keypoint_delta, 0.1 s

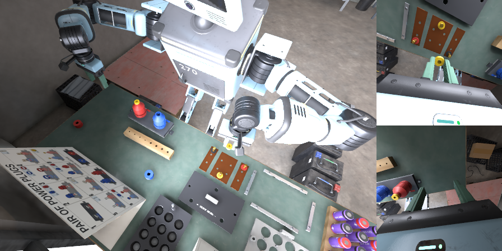R -381 579 587, 0 100 1, -86 0 51, 70. L 176 606 297, 0 100 1, -93 0 37, 22. Base. Camera 754, 3 85 53, 100 -3 0

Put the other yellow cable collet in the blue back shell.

R500500500 L444493533521500492480500507 B500500500
